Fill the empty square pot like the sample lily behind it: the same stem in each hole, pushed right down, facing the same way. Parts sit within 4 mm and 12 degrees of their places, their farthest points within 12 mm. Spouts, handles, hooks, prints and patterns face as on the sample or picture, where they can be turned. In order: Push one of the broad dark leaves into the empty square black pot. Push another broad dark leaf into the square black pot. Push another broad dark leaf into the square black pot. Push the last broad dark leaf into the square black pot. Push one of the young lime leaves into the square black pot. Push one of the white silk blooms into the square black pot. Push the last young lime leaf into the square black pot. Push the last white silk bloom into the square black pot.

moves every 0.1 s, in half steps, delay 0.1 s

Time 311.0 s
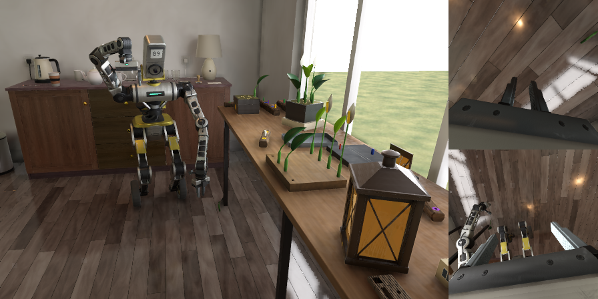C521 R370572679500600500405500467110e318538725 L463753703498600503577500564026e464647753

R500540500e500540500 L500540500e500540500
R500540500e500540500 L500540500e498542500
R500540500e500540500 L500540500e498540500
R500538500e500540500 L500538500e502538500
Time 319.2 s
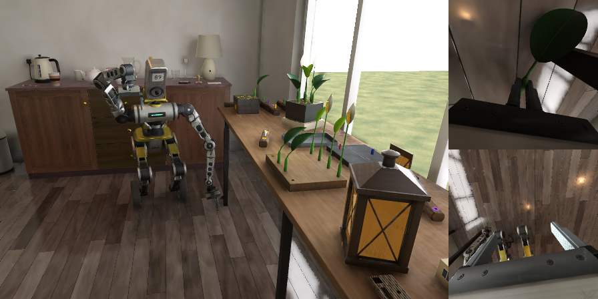C521 R370605679500600500405500467110e319572725 L489819785530595492595470504011e475697798

L471464425509484519500
L480470418507478517500
L486474417505470518500
L495480422500462516500
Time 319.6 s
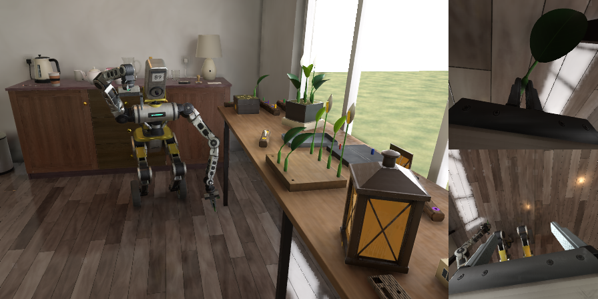C521 R370605679500600500405500467110e319572725 L484811769518598500597482516011e483688788

L502484427496456515500
L506486432494454513500
L504486429492454511500
L500484427493456509500
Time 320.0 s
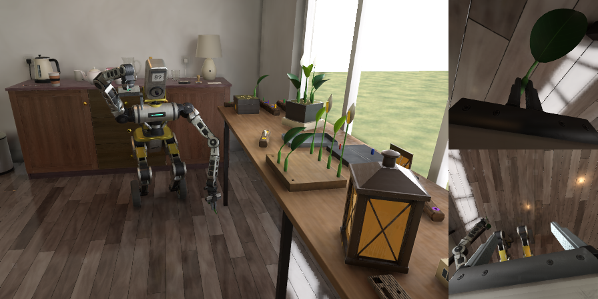C521 R370605679500600500405500467110e319572725 L484808753507600501589494546011e483686779

L492482428495458509500
L477472427497460507500
L463464425501464506500e492484457
L454460422505466505500
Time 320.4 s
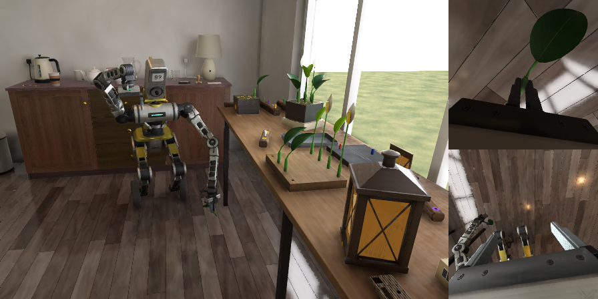C521 R370605679500600500405500467110e319572725 L481803737501600499571500571011e481685775

L452460422505466505500
L453460424505466505500
L453460424505468505500
L454460422503468506500
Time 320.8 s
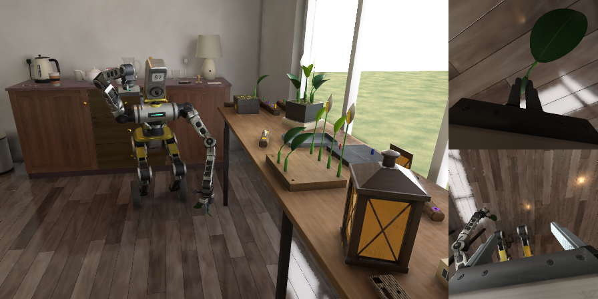C521 R370605679500600500405500467110e319572725 L470794721497600502551500586011e477682765

L457462425503468506500
L463468439501474506500
L471476454501480504500
L482486470500488502500
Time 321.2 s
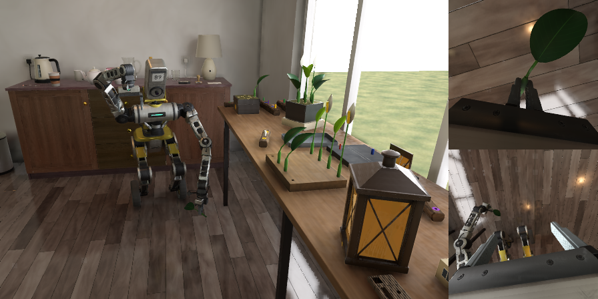C521 R370605679500600500405500467110e319572725 L462786706492600503532500595011e470681757

L489492483500494500500
L497498494
hold
hold
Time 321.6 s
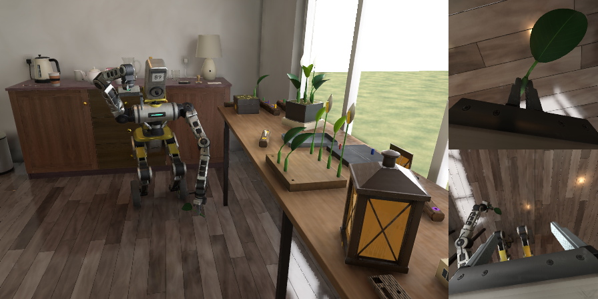C521 R370605679500600500405500467110e319572725 L460785703492600502527500596011e467681754

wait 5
R500498500 L500498502
R500494500 L500494502e502490498
R500488500e500486500 L500488500e497484496
R500482500e500480500 L500480498e497480496
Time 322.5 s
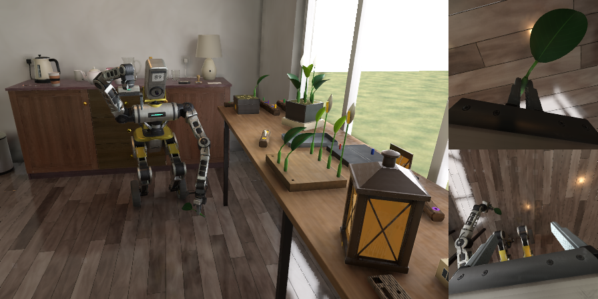C521 R370604679500600500405500468110e319571725 L460785703492600503528500596011e467680754

R500474500e500474500 L500474498e498474498
R500468500e500468500 L500468500e498468500
R500462500e500462500 L500462500e498462500
R500456500e500458500 L500456500e502458502
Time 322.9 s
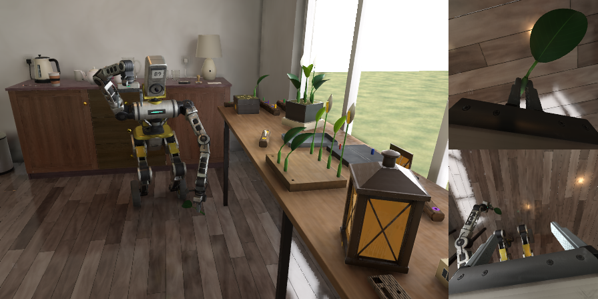C521 R370599679500600500405500467110e319566725 L460779703492600502528500596011e467674754

R500450500e502456500 L500450500e508452501
R500446500e504456499 L500446500e514448502
R500450500e504458499 L500450500e510450501
R500458500e500458500 L500456502e502458500
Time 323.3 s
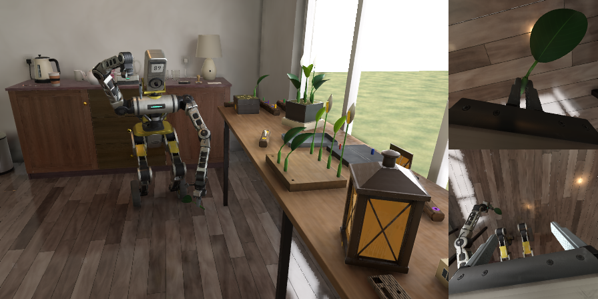C521 R370588679500600500405500468110e320557725 L460768703492600502528500596011e469664754

R500462500e498458500 L498460500e496460501
R500460500e498458500 L500460500e496460501
R500458500e500458500 L498460500e498458500
R500458500e500458500 L500458502e500458500
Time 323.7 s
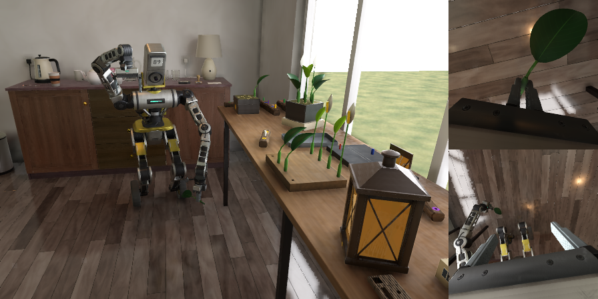C521 R370579679500600500405500467110e320548725 L460759703492600502528500596011e469655754

R500456500e500456500 L500456500e502456500
R500456500e500456500 L500454500e502456500
R500458500e500456500 L500458500e498458500
R500458500e500456500 L500458500e500458500
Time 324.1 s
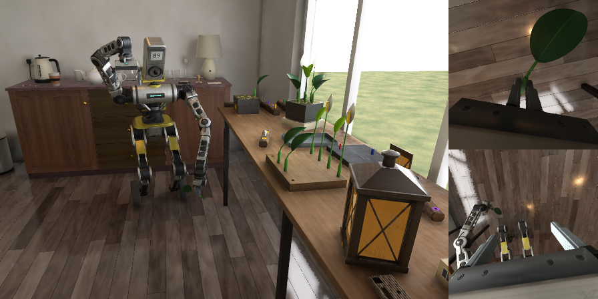C521 R370569679500600500405500468110e320538725 L459750703492600502528500596011e469645754

R500458500e500458500 L500458500e500458500
R500458500e498458500 L500458500e498458498
R500458500e500456500 L500458500e500456500
R500458500e500458500 L500458500e500458500
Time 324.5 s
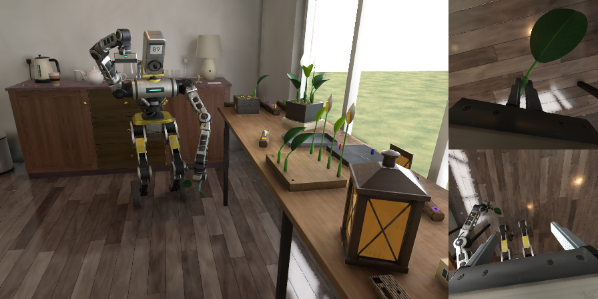C521 R370560679500600500405500467110e320529725 L460740703492600502528500596011e469636754

R500458500e500458500 L500458500e500460500
R500456500e500458500 L500456500e500458500
R500458500e500458500 L500458500e500458500
R500460500e500458500 L500460500e498458498
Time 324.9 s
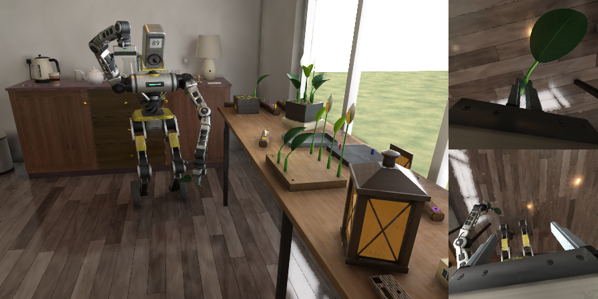C521 R370551679500600500405500468110e320520725 L459731703492600502528500596011e469627754

R500458500e500458500 L500458500e500458500
R500458500e500458500 L500458500e500458500
R500456500e500458500 L500456500e502458500
R500460500e500458500 L500460500e500458500
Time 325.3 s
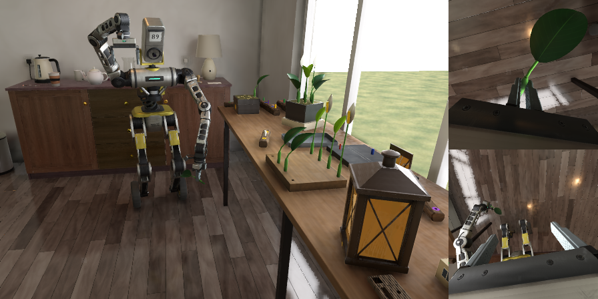C521 R370542679500600500405500467110e320511725 L460722703492600502528500596011e469618754

R500458500e500458500 L500458500e500458500
R500458500e500458500 L500458500e500458500
R500460500e498458500 L500460500e498460500
R500458500e500458500 L500458500e500458500
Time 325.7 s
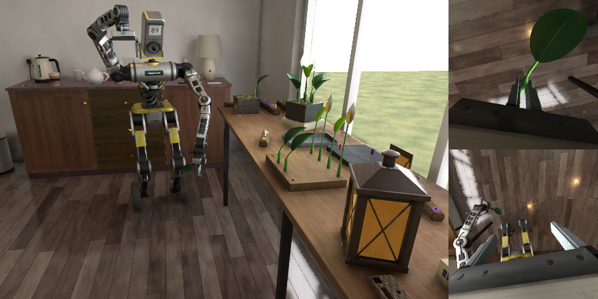C521 R370533679500600500405500468110e320502725 L460713703492600502528500596011e469609754

R500458500e500458500 L498458500e500458500
R500460500e498458500 L500458500e498460500
R500458500e500458500 L500458500e500458500
R500456500e500458500 L500458500e502456500
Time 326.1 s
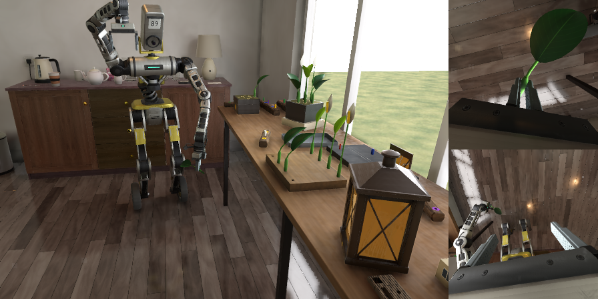C521 R370524679500600500405500467110e320493725 L459704703492600502528500596011e469600754

R500460500e500458500 L500460500e500460500
R500460500e500458500 L500458500e500460500
R500460500e498458500 L500458500e500458500
R500460500e498458500 L500460500e498460498
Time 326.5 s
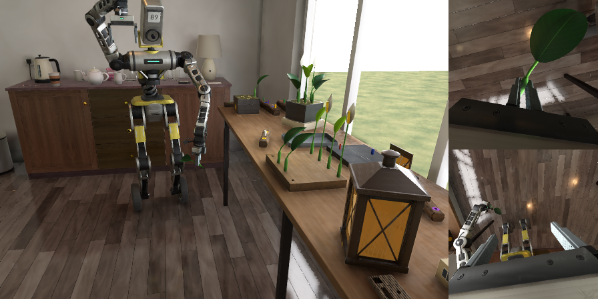C521 R370515679500600500405500467110e320484725 L459695703492600502528500596011e469591754

R500464500e498460500 L500466500e492464499
R500470500e496460501 L500470500e486468498
R500476500e496468499 L500476500e490474499
R500482500e498480500 L500482500500498500500e496482501
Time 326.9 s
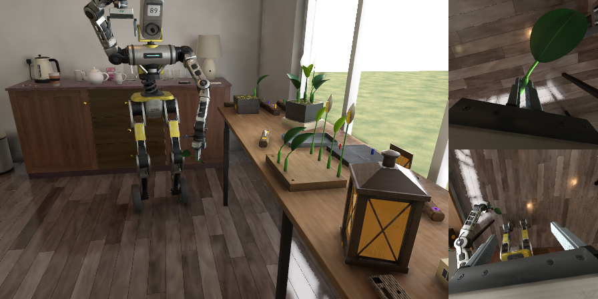C521 R370507679500600500405500467110e320475725 L459687703492600503528500596011e467583754

R500490500e500492500 L500490500e500490500
hold
hold
hold
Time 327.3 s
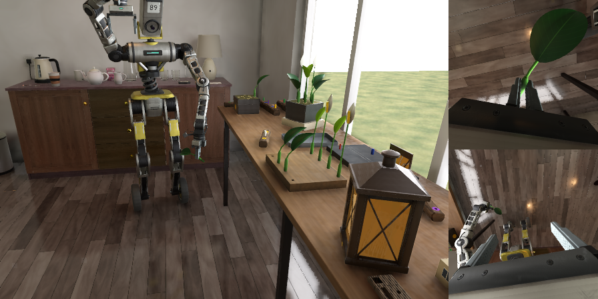C521 R370505679500600500405500467110e319472725 L460685703492600502527500596011e467580754

L498488498500496502500
L496472499501488504500
L491446495501474508500
L485424496502464512500
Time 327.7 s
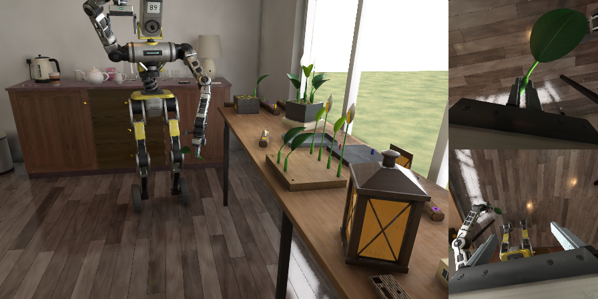C521 R370505679500600500405500467110e319472725 L459681703490599502521500598011e470579754

L481408493502456514500
L479400493502452514500e563440517
L477396491500450514500e557440518
L476398489498450514500e552444525
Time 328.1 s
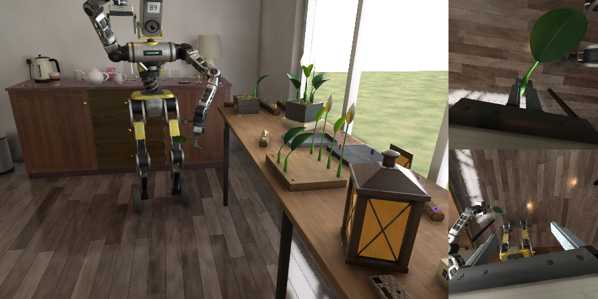C521 R370505679500600500405500467110e319472725 L455661701481598497487500599011e484567758

L478398489496450515500e546450528
L480398489496450515500e541452530
L480396489494450515500e534454527
L480398489492450515500
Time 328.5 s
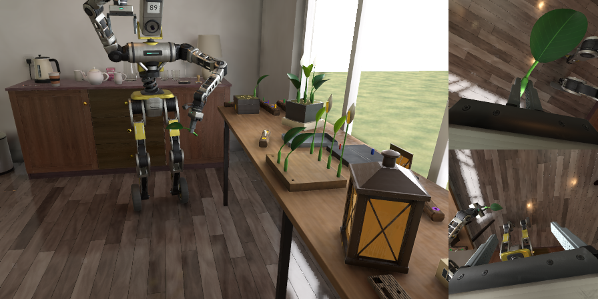C521 R370505679500600500405500467110e319472725 L450639699474595485452500588011e494556763

L482400486490450516500
L482400484486452516500
L483402482482452517500
L485404480478452517500
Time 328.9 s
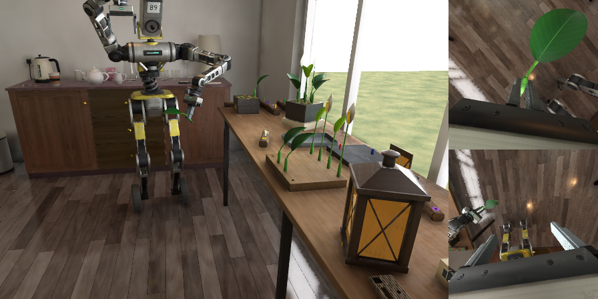C521 R370505679500600500405500467110e319472725 L446617696472590467424500565011e501548770

L485406480476454516500
L487404480474454514500
L489404479473454512500e505486507
L489404481473454510500
